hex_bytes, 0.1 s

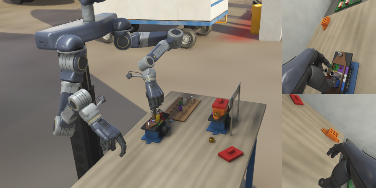R -156 661 980, 0 100 0, 88 0 -47, 69, tips 15 5 125, 24 88 126, 6 89 126, -10 40 66, -21 39 60. L 13 676 1342, 0 100 0, -29 0 96, 19, tips 15 -23 124, 15 -69 126, 7 -45 69, -10 -41 62, -22 -40 56. Base. Camera 1668, -3 40 92, 100 7 0

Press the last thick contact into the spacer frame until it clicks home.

8008008008008008004708008008008008008008008008008008008008008008007F77B67E0800800800CD48008008008008008008008008008008008007FE801816800800800
